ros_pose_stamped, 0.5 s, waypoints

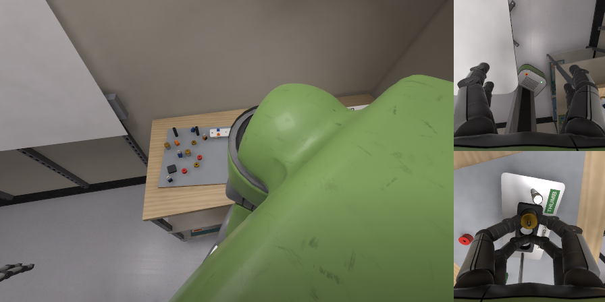R 132 -584 62, 0 1 -100, -47 88 0, 21, tips 18 -19 146, 18 18 146, -18 6 142, -18 -6 142. L 514 322 202, 0 0 -100, 52 -85 0, 126, tips 18 74 147, 18 -74 147, -18 -74 147, -18 74 147. Base. Head -56 55. Camera 72 -60 779, 32 -48 -82, -83 -56 0
right_pose: {position: {x: 0.1322, y: -0.5844, z: 0.0619}, orientation: {x: -0.242, y: 0.970, z: 0.002, w: 0.001}}
right_gripper: {position: 0.0213}
right_thumb: {thumb_x: 0.0185, thumb_y: -0.0188, thumb_z: 0.1461}
right_index: {index_x: 0.0184, index_y: 0.0185, index_z: 0.1462}
right_middle: {middle_x: -0.0184, middle_y: 0.0057, middle_z: 0.1416}
right_ring: {ring_x: -0.0184, ring_y: -0.0057, ring_z: 0.1417}
left_pose: {position: {x: 0.5142, y: 0.3225, z: 0.2015}, orientation: {x: 0.963, y: 0.269, z: 0.002, w: 0.001}}
left_gripper: {position: 0.1261}
left_thumb: {thumb_x: 0.0184, thumb_y: 0.0740, thumb_z: 0.1466}
left_index: {index_x: 0.0184, index_y: -0.0741, index_z: 0.1465}
left_middle: {middle_x: -0.0184, middle_y: -0.0741, middle_z: 0.1465}
left_ring: {ring_x: -0.0184, ring_y: 0.0741, ring_z: 0.1465}
base: {forward: 0.0000, left: 0.0000, turn_left: 0.000}
head: {pan: -0.978, tilt: 0.961}

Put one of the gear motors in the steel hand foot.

right_pose: {position: {x: 0.1318, y: -0.5842, z: 0.0652}, orientation: {x: -0.242, y: 0.970, z: 0.003, w: 0.001}}
right_gripper: {position: 0.0237}
right_thumb: {thumb_x: 0.0185, thumb_y: -0.0197, thumb_z: 0.1461}
right_index: {index_x: 0.0184, index_y: 0.0202, index_z: 0.1464}
right_middle: {middle_x: -0.0184, middle_y: 0.0070, middle_z: 0.1419}
right_ring: {ring_x: -0.0184, ring_y: -0.0071, ring_z: 0.1420}
left_pose: {position: {x: 0.5143, y: 0.3221, z: 0.2017}, orientation: {x: 0.963, y: 0.269, z: 0.002, w: 0.001}}
base: {forward: 0.0001, left: 0.0000, turn_left: 0.000}
